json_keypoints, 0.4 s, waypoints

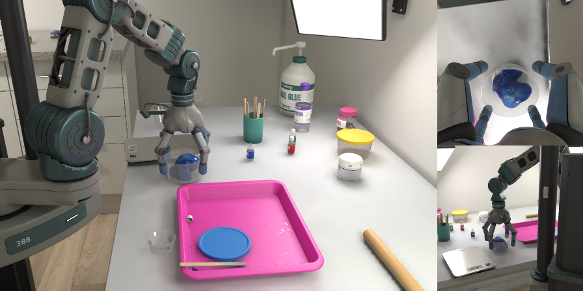R 188 435 47, 0 0 -100, 10 99 0, 119, tips 0 -69 158, 69 0 158, 0 69 158, -69 0 158. Camera 918 -335 547, -57 72 -40, 78 62 0
{"arm": {"points": [188.0, 435.4, 166.9, 181.0, 366.2, 46.9, 195.3, 504.5, 46.9], "thumb": [0.0, -68.9, 157.8], "index": [69.1, 0.0, 157.5], "middle": [0.0, 69.1, 157.7], "ring": [-69.4, 0.0, 157.7]}}

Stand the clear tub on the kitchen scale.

{"arm": {"points": [188.1, 435.3, 167.3, 181.7, 372.1, 47.2, 194.8, 498.9, 47.4], "thumb": [0.0, -62.1, 157.8], "index": [61.2, 0.0, 157.5], "middle": [0.0, 62.8, 157.7], "ring": [-63.1, 0.0, 157.7]}}
